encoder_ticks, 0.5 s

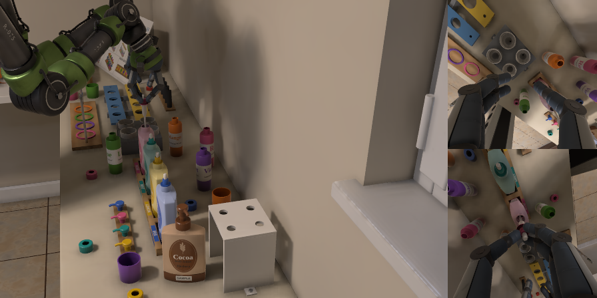R joints -48 20 94 -30 -96 -124, 456 136 251, -10 3 -99, -96 26 10, 2, tips 0 -11 145, 12 10 146, -12 7 146. L joints 22 2 115 38 -99 121, 474 306 241, 0 0 -100, 64 -77 0, 37, tips 0 27 145, 12 -26 146, -12 -26 146. Torso joints 837. Base. Camera 281 -1305 812, 25 86 -45, 96 -27 0
1498,2275,3112,1703,958,636,2,0,-11,145,12,10,146,-12,7,146,2295,2069,3355,2483,918,3419,37,0,27,145,12,-26,146,-12,-26,146,837,0,0,2048

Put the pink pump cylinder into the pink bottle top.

1498,2251,3029,1704,1053,692,0,0,-5,143,12,2,143,-12,3,144,2295,2069,3355,2483,918,3419,37,0,27,145,12,-26,146,-12,-26,146,837,0,0,2048
